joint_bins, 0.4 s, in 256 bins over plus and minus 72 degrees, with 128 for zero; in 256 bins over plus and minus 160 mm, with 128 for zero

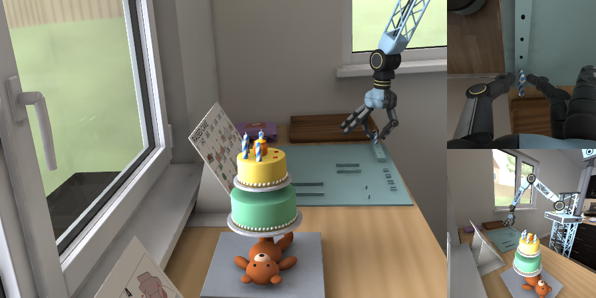R joints 32 47 3 105 4 25 -53, 649 -311 847, 9 3 -100, 93 35 9, 20, tips 0 -23 176, 30 119 162, 0 20 178, -30 125 157. Torso joints 557. Camera 235 1447 1398, 51 -81 -31, -86 -51 -9

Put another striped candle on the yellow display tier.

128 128 128 128 128 128 128 0 128 134 128 128 128 128 128 120 128 128 128 128 128
